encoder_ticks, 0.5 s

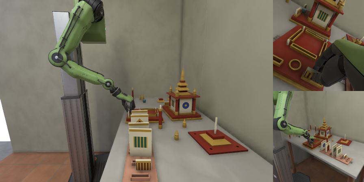R joints -37 5 102 -24 18, 250 -178 75, 8 13 -99, 98 -20 5, 3, tips 16 39 124, 23 57 125, 7 56 125, -10 37 63. Torso joints 933. Base. Camera 165 -954 354, 18 97 -19, 98 -18 -3
1622,2104,3206,1777,2257,3,16,39,124,23,57,125,7,56,125,-10,37,63,933,0,0,2048

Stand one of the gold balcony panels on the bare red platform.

1627,2105,3175,1810,2246,0,17,58,116,21,47,122,6,48,120,-10,37,63,933,0,0,2048
